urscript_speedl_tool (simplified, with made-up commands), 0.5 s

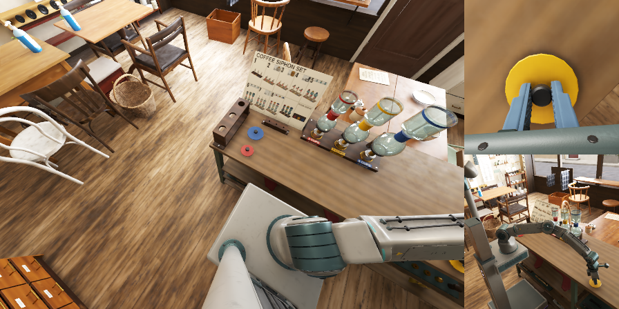R 916 733 -101, 17 98 4, 25 0 -97, 21. Base. Camera 1520, 0 89 45, 100 0 0

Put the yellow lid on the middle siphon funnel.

speedl(in_tool([0.006, -0.020, -0.136, 0.00, 0.00, 0.00]), a=5)
rq_move(255)
set_base([0.000, 0.000, 0.000])
